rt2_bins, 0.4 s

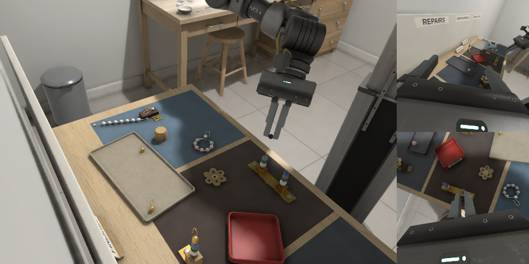R 357 -179 97, 60 17 -79, 27 -96 0, 9. L 605 259 214, 24 -94 -24, -97 -23 -7, 110. Base. Camera 842 -10 507, -61 -46 -65, -63 77 4

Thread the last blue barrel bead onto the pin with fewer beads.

0 131 129 127 128 128 128 254 128 128 128 128 128 128 0 128 128 128
